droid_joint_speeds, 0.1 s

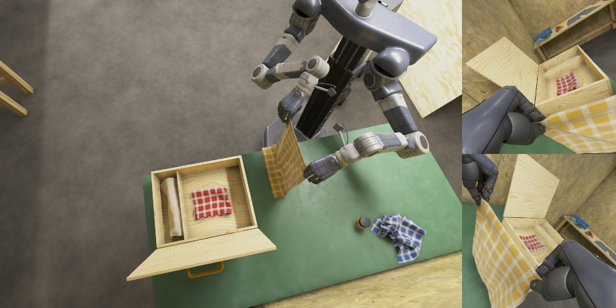R joints -10 63 -51 106 10 -115 63, 450 76 1137, 22 11 -97, 97 3 23, 0, tips 14 38 125, 17 51 125, 3 48 126, -13 47 122, -27 49 110. L joints 66 75 -63 96 75 -67 10, 560 284 1136, 19 -16 -97, -94 25 -23, 0, tips 12 -44 124, 18 -52 126, 3 -49 125, -13 -47 122, -27 -49 109. Torso joints 631. Base. Camera 986 322 2060, -25 -29 -92, -75 66 0

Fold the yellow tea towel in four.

[-0.01, -0.04, -0.36, 0.12, 0.03, 0.00, 0.35, 1.00, 0.000, 0.000, 0.000, 0.000, 0.000, 0.000, 0.000, 0.000, 0.000, 0.000, 0.000, 0.000, 0.000, 0.000, 0.000, 0.31, -0.21, -0.08, 0.24, -0.01, 0.01, -0.13, 1.00, 0.000, 0.000, 0.000, 0.000, 0.000, 0.000, 0.000, 0.000, 0.000, 0.000, 0.000, 0.000, 0.000, 0.000, 0.000, -0.003, 0.000, 0.000, 0.00]
